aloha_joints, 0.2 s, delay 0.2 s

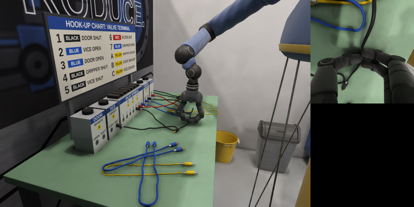R joints 41 59 -77 122 -76 -36 -20, 460 -318 859, 1 -1 -100, -97 26 -1, 0, tips 0 -12 157, 15 9 159, -15 7 158. Torso joints 940. Base. Camera 673 595 1287, -3 -94 -33, -100 3 0
[0.723, 1.027, -1.340, 2.121, -1.331, -0.634, -0.342, 0.00, 0.000, -0.012, 0.157, 0.015, 0.009, 0.159, -0.015, 0.007, 0.158, 0.940, 0.000, 0.000, 0.000]

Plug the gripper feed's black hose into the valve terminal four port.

[0.723, 1.027, -1.340, 2.121, -1.330, -0.634, -0.343, 0.20, 0.000, -0.026, 0.159, 0.015, 0.029, 0.160, -0.015, 0.024, 0.160, 0.940, 0.000, 0.000, -0.001]
